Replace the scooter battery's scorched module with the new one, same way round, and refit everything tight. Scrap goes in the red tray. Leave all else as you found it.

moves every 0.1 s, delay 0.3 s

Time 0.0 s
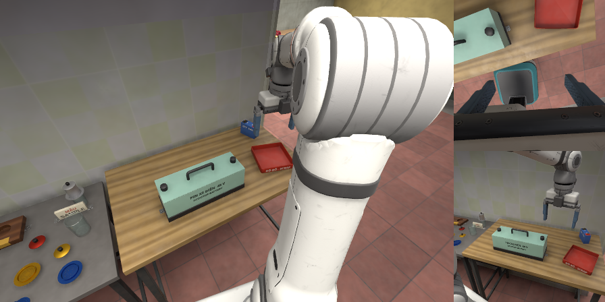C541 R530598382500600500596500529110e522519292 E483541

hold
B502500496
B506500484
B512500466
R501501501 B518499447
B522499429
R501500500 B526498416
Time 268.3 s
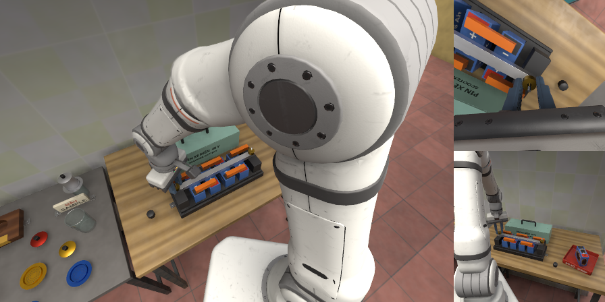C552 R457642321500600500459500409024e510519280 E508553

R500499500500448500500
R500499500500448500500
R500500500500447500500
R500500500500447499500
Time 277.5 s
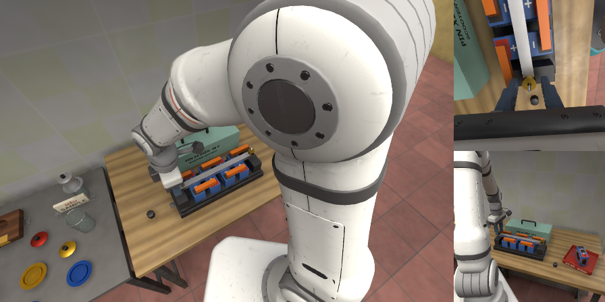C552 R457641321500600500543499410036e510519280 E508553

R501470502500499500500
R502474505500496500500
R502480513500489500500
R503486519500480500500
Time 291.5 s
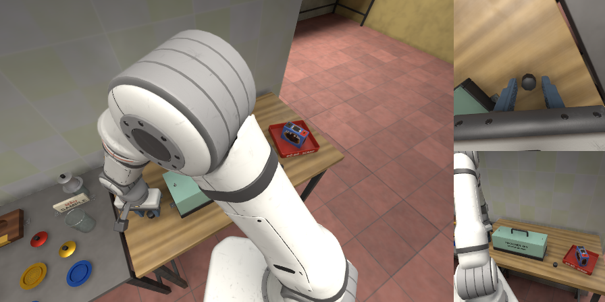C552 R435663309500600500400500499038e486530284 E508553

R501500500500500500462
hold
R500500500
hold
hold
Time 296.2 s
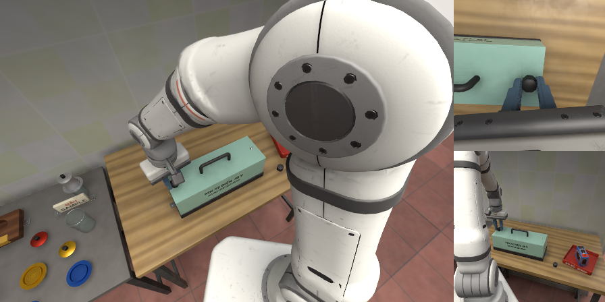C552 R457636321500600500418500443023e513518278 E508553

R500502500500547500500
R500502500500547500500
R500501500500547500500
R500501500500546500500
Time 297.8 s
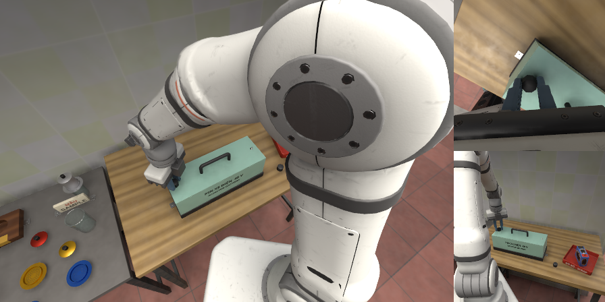C552 R457636321500600500542500591023e512518278 E508553

R500502500500546501500
R500501500500546500500
R500502500500547501500
R500502500500547501500
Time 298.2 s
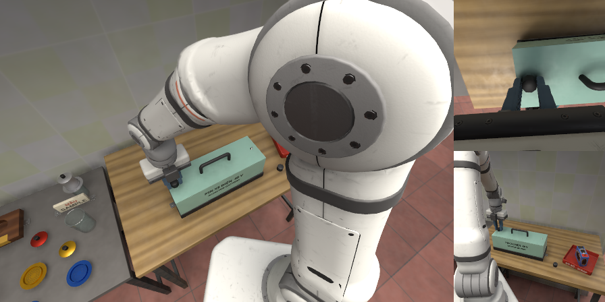C552 R457636321500600500591500542023e513518278 E508553

R500502500500546501500
R500501500500546501500
R500501500500547501500
R500501500500547501500
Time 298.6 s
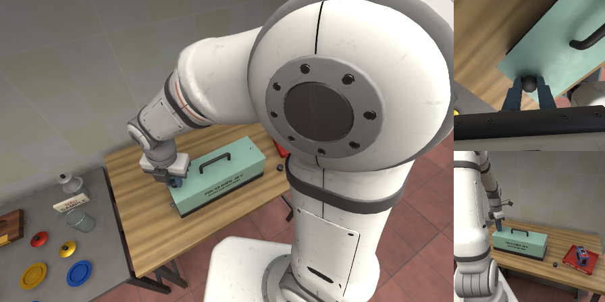C552 R457636321500600500597500475023e512518278 E508553

R500502500500547501500
R500502500500546501500
R500501500500546501500
R500501500501547501500
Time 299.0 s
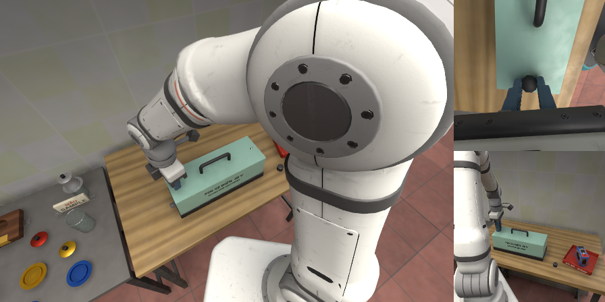C552 R457636321501600500559499419023e512518278 E508553

R500501500501547501500
R500502500501545501500
R500502500501531501500
R500502500501513500500
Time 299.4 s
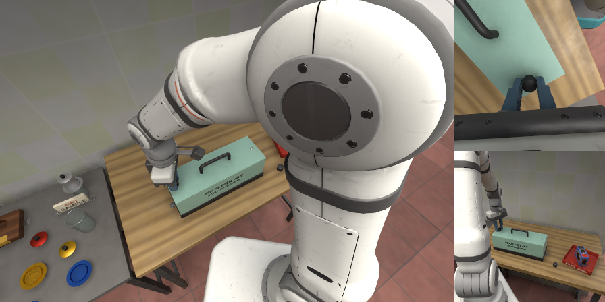C552 R457636321501600500494500400023e512518278 E508553

hold
hold
R500500500500500500500
hold
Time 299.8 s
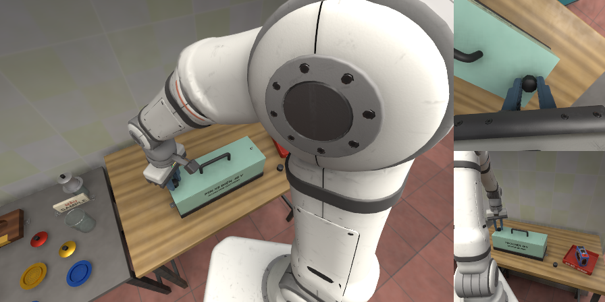C552 R457636321500600500459500409023e512518278 E508553

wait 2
R500500500500500500510
R500501500500499500509
R500501500500495500500
R500501500501477500500
R500500500501457500500
R500499500500447500500
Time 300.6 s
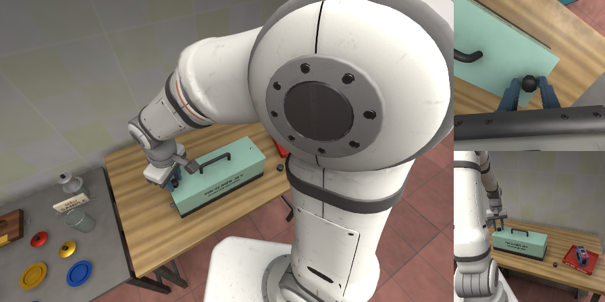C552 R457636321500600500460500408032e512518278 E508553

R500500500500445499500
R500500500500444500500
R499500500500444500500
R500499501500445500500
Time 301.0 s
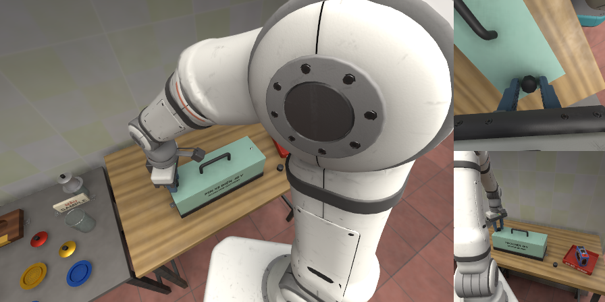C552 R457636321500600500511500401032e513518278 E508553

R500500500500445499500
R500500500500445499500
R500500500500444500500
R500499500500444500500
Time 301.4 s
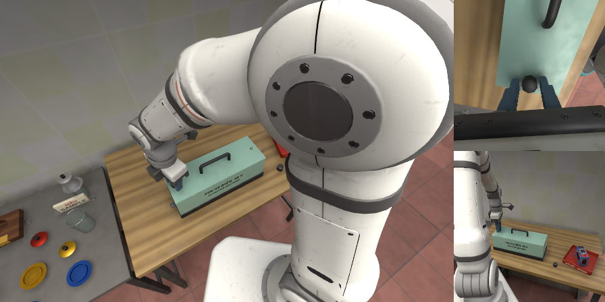C552 R457636321499600500581500441032e512518278 E508553

R500499500500445500500
R500500500500445500500
R500500500500445500500
R500500500500444499500
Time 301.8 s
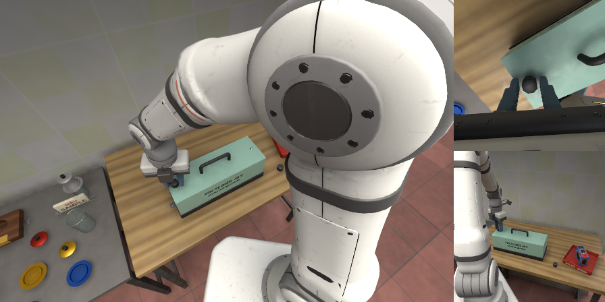C552 R457636321500600500598500520032e512518278 E508553

R500499500501444499500
R500500499500445500500
R501500499500445500500
R501500500500445500500
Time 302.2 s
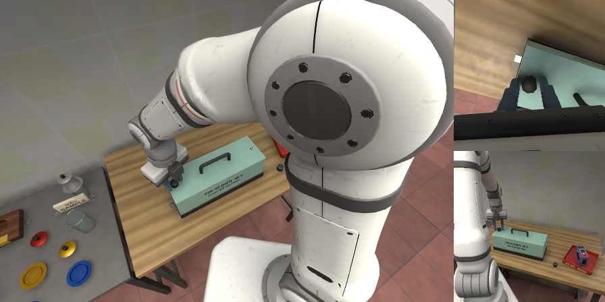C552 R457636322500600500543500590032e512518278 E508553

R500499500500445500500
R500499500500444500500
R500500500501444500500
R500500500501445500500
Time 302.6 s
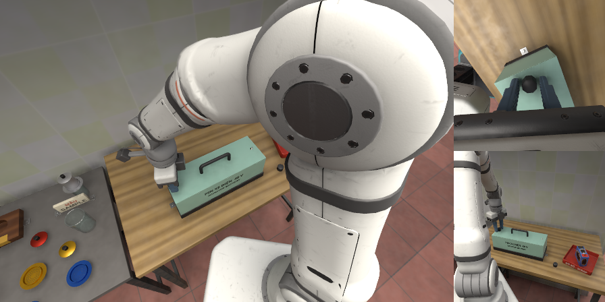C552 R457636321500600500473500596032e512518278 E508553

R500499500500445499500
R500499501500445499500
R500500500500445500500
R500500500500444500500
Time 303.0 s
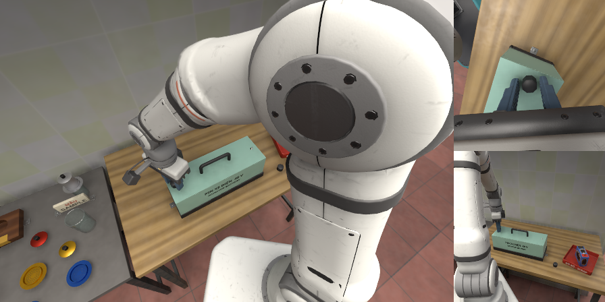C552 R457636321500600500411500545032e513518277 E508553

R500500500500448500468
R500500500500467500500
R500500500500491500500
R500499500500521500500
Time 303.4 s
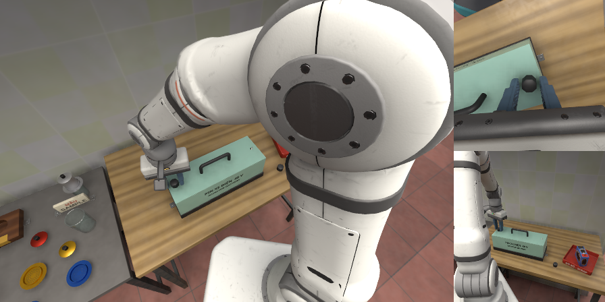C552 R457636321500600500406500465032e512518278 E508553

R500500500500544500500
R500500500500554500500
R500500500500555500500
R500500500500555501500
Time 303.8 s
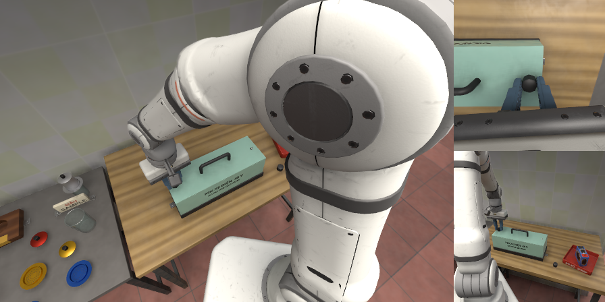C552 R457636321500600500409500459023e512518278 E508553

R500500500500556501500
R500500500500556501500
R499500500500556501500
R499500500500556501500
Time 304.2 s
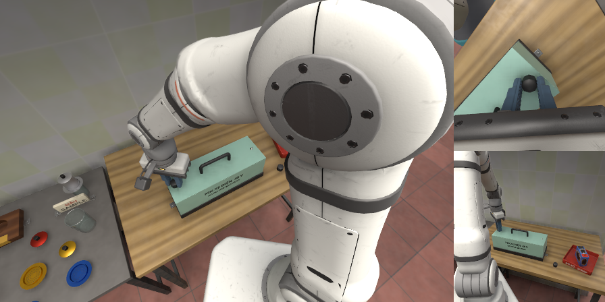C552 R457636321501600500408501538023e512518278 E508553

R499500500500555501500
R499500500501555501500
R499500500501556501500
R499500500501556501500
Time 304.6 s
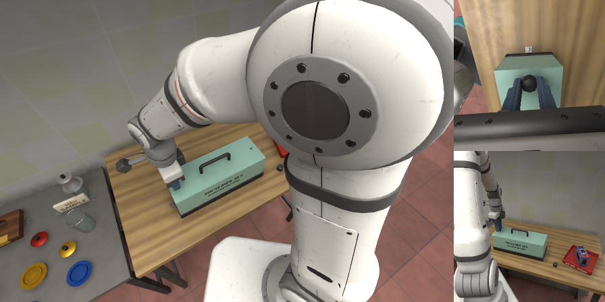C552 R457636321501600499457501590023e512518278 E508553

R499500500501555500500
R499500500500555500500
R499500500500556500500
R499500500501556500500
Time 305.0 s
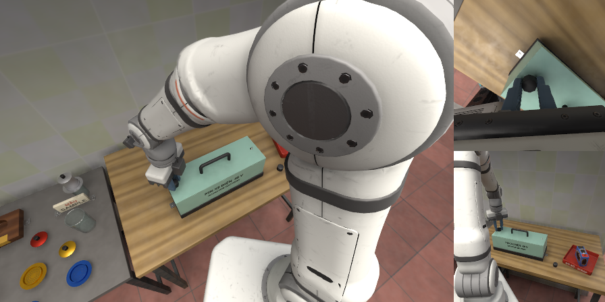C552 R457636321500600499537501593023e512518278 E508553

R499500500501555500500
R499500500500555500500
R500500500500556501500
R500500500500556501500
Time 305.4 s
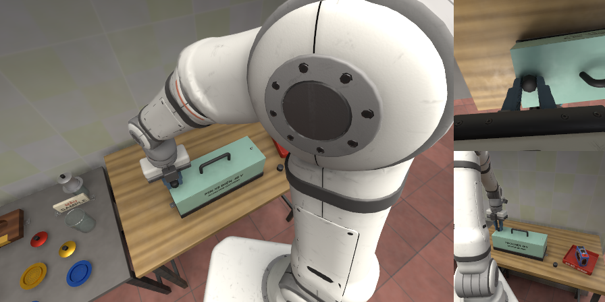C552 R457636321500600499593500536023e512518278 E508553

R500500500500556500500
R500500500500555501500
R500500500500555501500
R500500500500556500500
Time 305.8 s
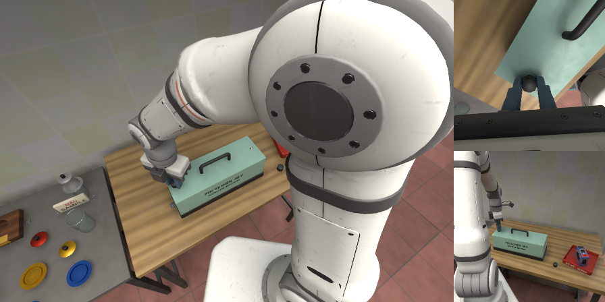C552 R457636321500600500589500455023e513518278 E508553

R500500500501556500500
R500500500501556500500
R500500500501552500500
R500500500501532500500
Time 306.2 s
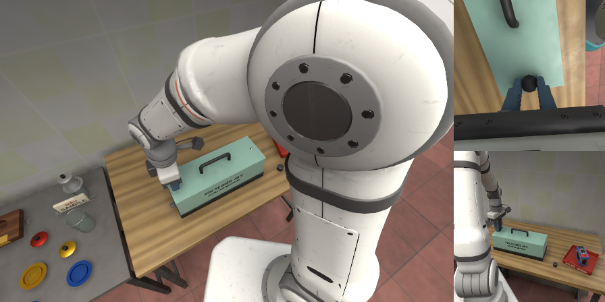C552 R457636321500600500528500404023e512518278 E508553

R500500500501512500500
hold
hold
R500500500501499500510
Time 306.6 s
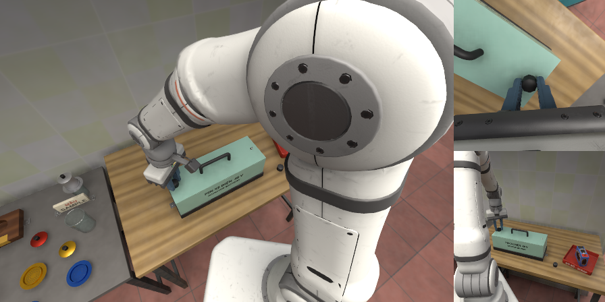C552 R457636321500600500460500408023e512518278 E508553

R500500500501495500508
R500500500501476500500
R500500500501456500500
R500500500501447500500
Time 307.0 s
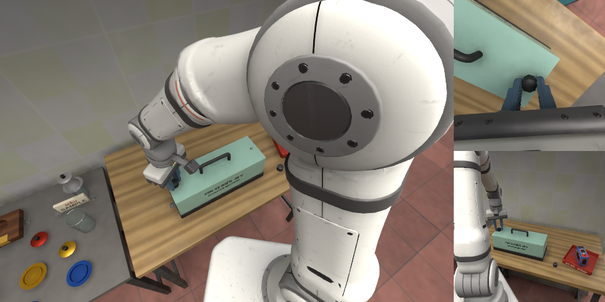C552 R457636321500600500461500408025e512518278 E508553

R500500500500445500500
R500499500500444500500
R500499501500444500500
R500500500500445499500
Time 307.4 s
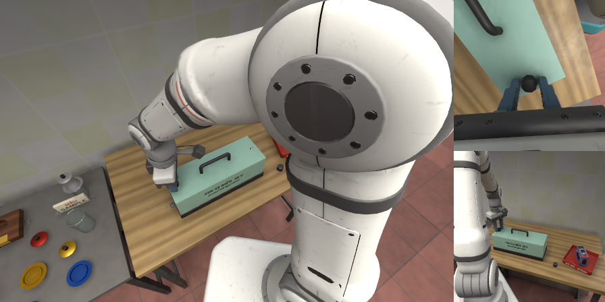C552 R457636321500600500532500405031e513518278 E508553

R500500500500445499500
R500500500500445500500
R500500500500445500500
R500500500500444500500
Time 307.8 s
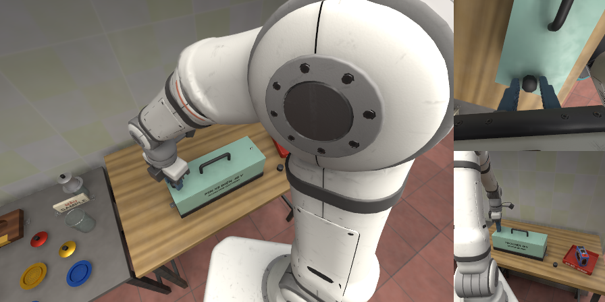C552 R457636321500600500587500450031e512518278 E508553

R500500500500444500500
R500499500500445500500
R500500500500445500500
R500500500500444500500
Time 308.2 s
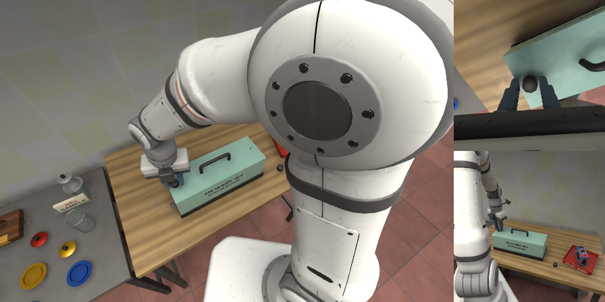C552 R457636321500600500595500530031e513518278 E508553

R500500500501444499500
R500499500501445499500
R500500500500445500500
R501500500500444500500
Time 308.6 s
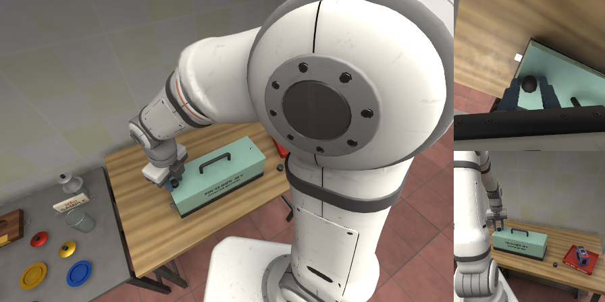C552 R457636321500600499542501591031e512518278 E508553

R501500500500444500500
R500500499500445500500
R500500500500445500500
R500500500500445499500
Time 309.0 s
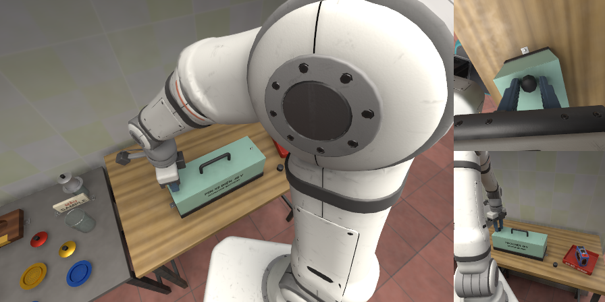C552 R457636321500600500462500592031e512518278 E508553

R500499500501445499500
R500500500500444500500
R500500500500444500500
R500500501500445500500
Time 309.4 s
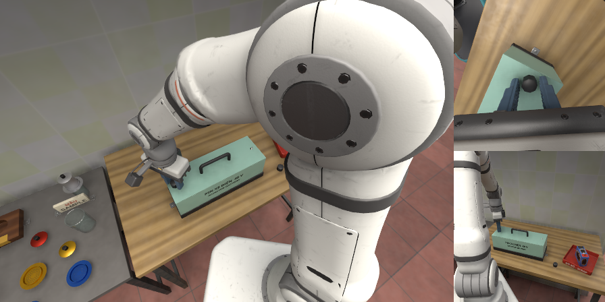C552 R457636321501600500406501535031e512518278 E508553

R500499500500448500500
R500499500500467500500
hold
hold
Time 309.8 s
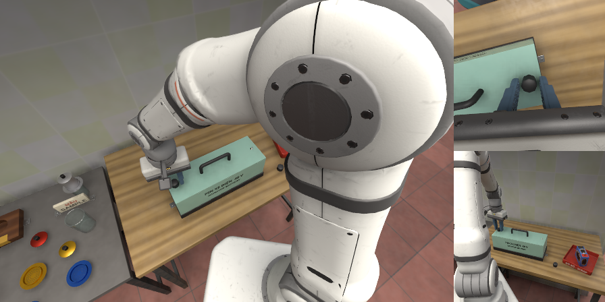C552 R457636321500600500411500455031e512518278 E508553

R500500500500500500492
hold
hold
R500500500500500500492
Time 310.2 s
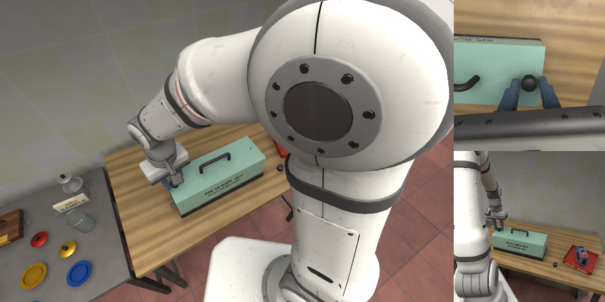C552 R457636321500600500421500439031e512518278 E508553

hold
hold
R500500500500504500500
R500500500500523500500
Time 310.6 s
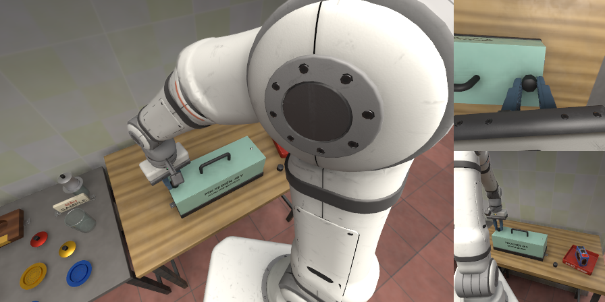C552 R457636321500600500421500439023e512518278 E508553

R500500500500544500500
R500500500500554501500
R500500500500555501500
R500500499500555501500
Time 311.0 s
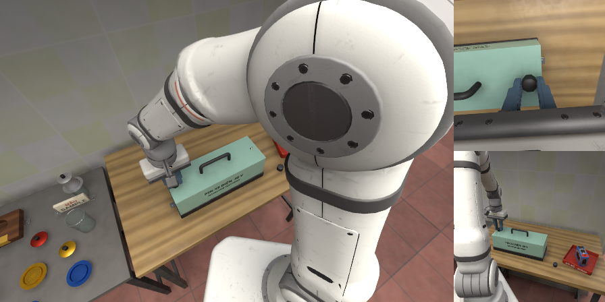C552 R457636321500600500409500458023e512518278 E508553

R500500499500556501500
R499500499500556501500
R499500500500556501500
R499500500500556501500
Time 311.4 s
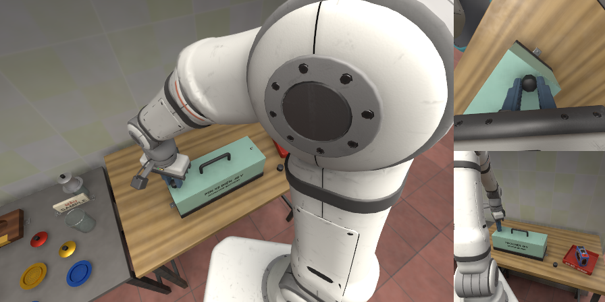C552 R457636321501600500412501548023e512518278 E508553

R499500500500555501500
R499500500500555501500
R499500500500556501500
R499500500500556501500
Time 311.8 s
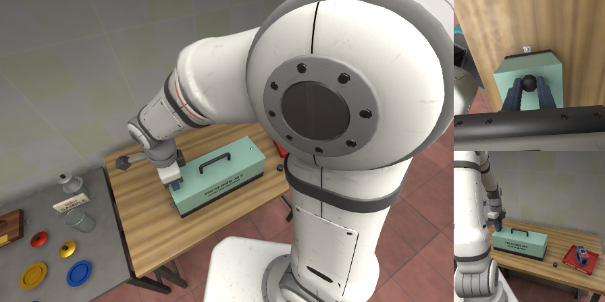C552 R457636321501600500466501594023e512518278 E508553

R499500500500556501500
R499500500500556501500
R499500500500555500500
R499500500500555500500
